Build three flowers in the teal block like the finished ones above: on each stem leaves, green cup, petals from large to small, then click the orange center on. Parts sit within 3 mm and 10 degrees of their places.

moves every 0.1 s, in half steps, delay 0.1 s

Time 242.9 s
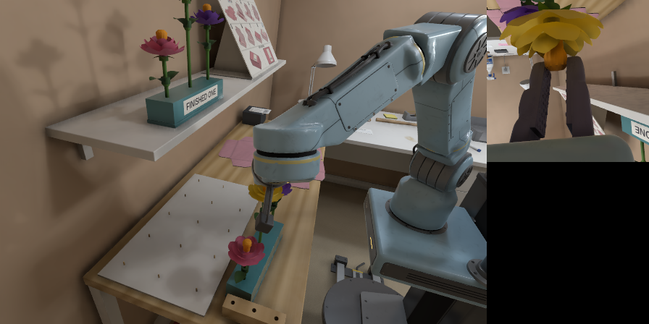C530 R515572362496572570401505490015e581506366

hold
hold
hold
R500504500
R497508501
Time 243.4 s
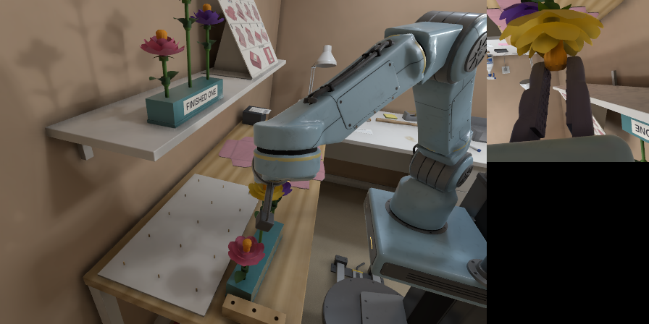C530 R515571362496572570401505490015e581506366

R497508501
R500504500500500500510
hold
R500502500
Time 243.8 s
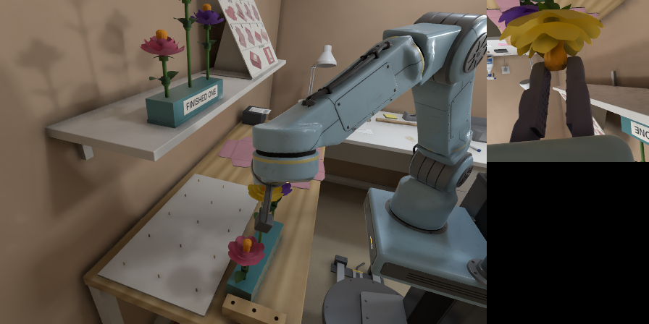C530 R515572362496572570401505490017e581506366

hold
hold
R498500499500500500492
hold
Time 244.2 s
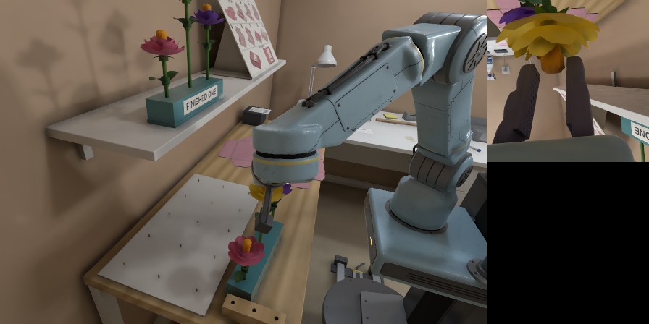C530 R514572362496572570401505490025e581506366

R500500500
hold
hold
hold
R500500500500500500508
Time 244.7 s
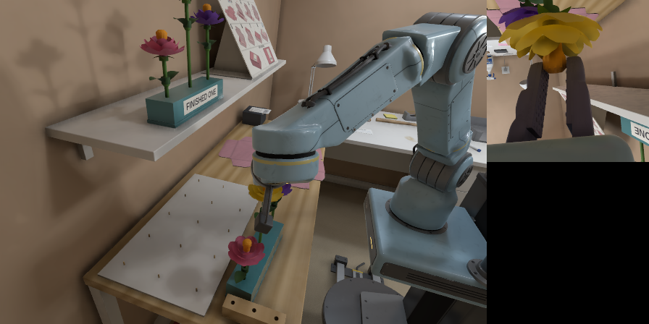C530 R514572362496572570401505490017e581506365

hold
hold
hold
R498496499
